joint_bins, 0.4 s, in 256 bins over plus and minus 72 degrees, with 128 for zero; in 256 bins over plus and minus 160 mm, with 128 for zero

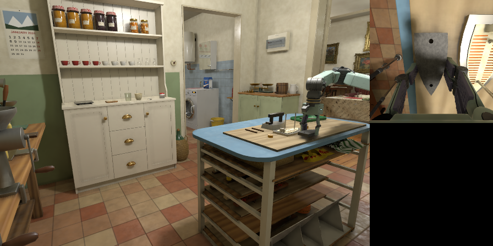R joints 44 105 -90 118 -77 83 13, 639 115 824, 0 0 -100, 86 -50 0, 55. Torso joints 595. Base. Camera 698 1400 1129, 47 -86 -22, -88 -48 -3

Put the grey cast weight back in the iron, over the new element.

129 135 144 120 142 141 123 97 129 128 128 128
